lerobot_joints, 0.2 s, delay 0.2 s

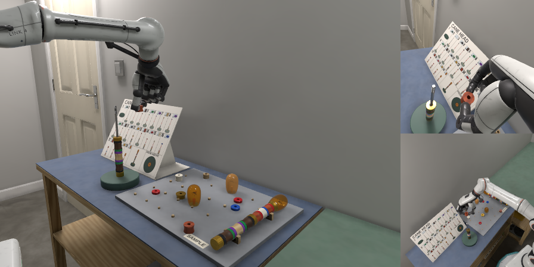R joints -9 10 80 11 83 -65, 588 239 272, -19 16 -97, 66 75 0, 11, tips 24 43 154, 25 87 156, 9 64 89, -14 60 79, -31 59 72. Torso joints 328. Base. Camera 220 -689 429, 54 80 -24, 83 -56 0
{"j1.pos": -9.3, "j2.pos": 9.8, "j3.pos": 80.1, "j4.pos": 10.7, "j5.pos": 83.4, "j6.pos": -64.9, "grip.pos": 8, "thumb_x.pos": 24.3, "thumb_y.pos": 43.0, "thumb_z.pos": 154.0, "index_x.pos": 25.2, "index_y.pos": 86.9, "index_z.pos": 156.1, "middle_x.pos": 8.8, "middle_y.pos": 64.1, "middle_z.pos": 88.8, "ring_x.pos": -14.1, "ring_y.pos": 60.1, "ring_z.pos": 79.5, "little_x.pos": -31.0, "little_y.pos": 59.5, "little_z.pos": 72.1, "t1.pos": 328.1, "forward.pos": 0.0, "left.pos": 0.0, "turn_left.pos": 0.0}

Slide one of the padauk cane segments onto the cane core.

{"j1.pos": -13.3, "j2.pos": 6.9, "j3.pos": 79.3, "j4.pos": 8.1, "j5.pos": 88.8, "j6.pos": -64.8, "grip.pos": 0, "thumb_x.pos": 24.6, "thumb_y.pos": 48.3, "thumb_z.pos": 152.2, "index_x.pos": 26.2, "index_y.pos": 81.1, "index_z.pos": 153.9, "middle_x.pos": 8.8, "middle_y.pos": 64.1, "middle_z.pos": 88.7, "ring_x.pos": -14.3, "ring_y.pos": 60.5, "ring_z.pos": 79.1, "little_x.pos": -30.4, "little_y.pos": 59.5, "little_z.pos": 72.1, "t1.pos": 328.1, "forward.pos": 0.0, "left.pos": -0.1, "turn_left.pos": 0.0}
